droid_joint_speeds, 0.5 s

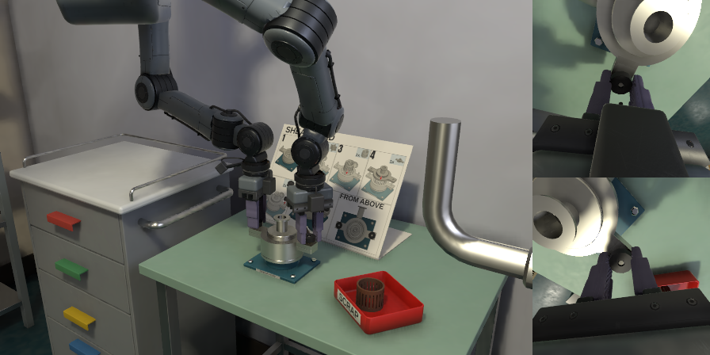R joints 63 15 -119 77 -50 -18 -131, 389 -91 99, 0 0 -100, 97 24 0, 28. L joints -7 5 -46 91 13 -82 4, 273 7 102, 0 0 -100, -50 -87 1, 28. Torso joints 688. Base. Camera 218 -1106 593, 7 94 -32, 100 -8 -1

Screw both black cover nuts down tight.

[-0.33, 0.13, 0.57, -0.06, -0.24, -0.31, 1.71, 0.77, 0.11, 0.09, 0.06, -0.02, -1.03, 0.01, -1.09, 0.76, 0.000, 0.000, 0.000, 0.000]
